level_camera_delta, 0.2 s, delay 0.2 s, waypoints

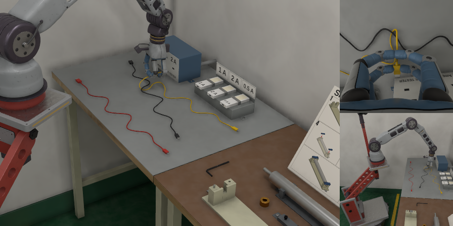R -41 1050 1989, -8 100 -4, -41 1 91, 0, tips 19 -7 129, 18 3 129, -18 14 130, -18 -13 130. Base. Camera 1096, 1 52 85, 100 -2 0

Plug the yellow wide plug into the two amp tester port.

R512502506500503500501t499519487i500474478m500473480r500527479 B500500500
